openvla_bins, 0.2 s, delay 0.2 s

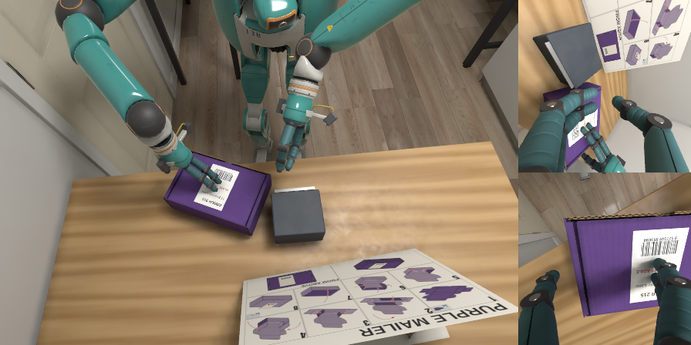R -179 10 808, 17 48 86, 92 24 -32, 126, tips 0 -75 146, 12 75 146, -12 76 146. L 52 -20 680, -24 94 24, -27 17 -95, 20, tips 0 19 145, 12 -18 147, -12 -18 146. Base. Camera 789, -8 -44 -89

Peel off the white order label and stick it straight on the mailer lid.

128 127 124 128 128 128 255 128 128 128 128 128 128 128 128 128 128 128 128 128 128 128 41 128 128 128 128 128 128 128 128 128 128 128 128
